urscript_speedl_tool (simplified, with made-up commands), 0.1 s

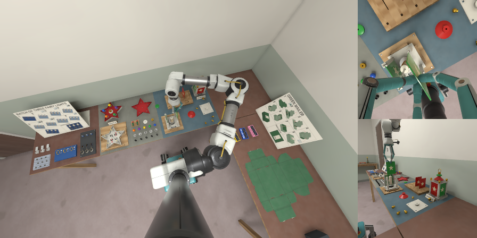R -27 857 405, 4 100 1, 71 -2 -70, 0, tips 0 -4 198, 7 4 199, -4 2 199. Base. Camera 1141, 0 93 36, 100 0 0

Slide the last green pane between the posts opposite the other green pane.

speedl(in_tool([-0.007, -0.006, 0.012, -0.13, -0.01, 0.00]), a=5)
rq_move(224)
set_thumb([0.000, 0.000, 0.000])
set_index([0.000, 0.000, 0.000])
set_middle([0.000, 0.000, 0.000])
set_base([0.000, 0.000, 0.00])
